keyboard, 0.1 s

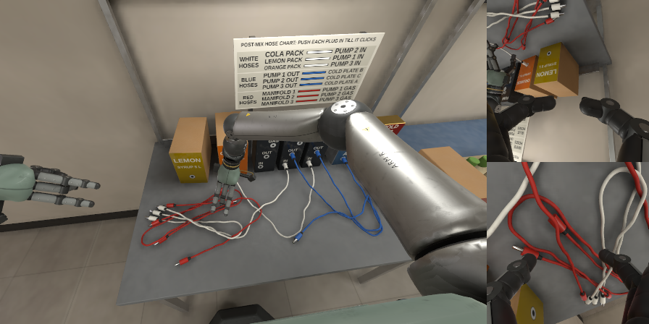R -70 656 424, -19 97 -16, -14 -19 -97, 76, tips 0 -48 145, 23 101 130, 0 45 147, -23 98 133. L -440 408 305, 32 74 59, -88 1 47, 25, tips 0 22 129, 23 -101 130, 0 -21 130, -23 -101 131. Base. Camera 740, 0 75 67, 100 0 0

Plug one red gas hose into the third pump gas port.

R> d3 r6 s1 x3 thumb 0 1 0 middle 0 -3 -3 L> x1
